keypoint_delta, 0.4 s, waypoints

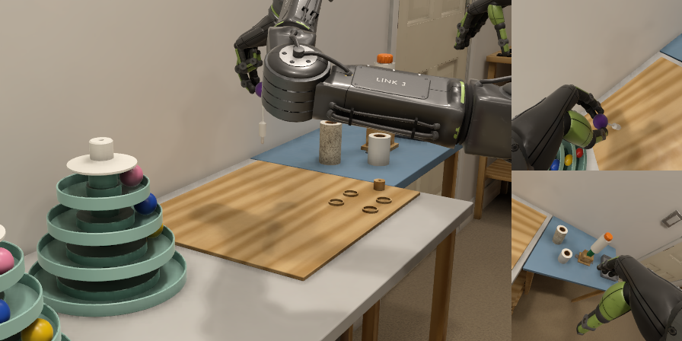R 495 249 1674, 0 100 0, -64 0 76, 96, tips 15 -12 123, 21 106 124, 4 106 125, -13 107 122, -28 104 102. L 14 282 1393, 0 100 -1, 80 -1 -59, 23, tips 15 -26 124, 24 -64 126, 6 -64 125, -10 -43 55, -22 -42 51. Base. Camera 543, 0 30 95, 100 -1 0

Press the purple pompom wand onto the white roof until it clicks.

R499499499501501501501501501 L394455403489500511512499492t502482495i498510497m500507497r500501500l501501501 B500500500
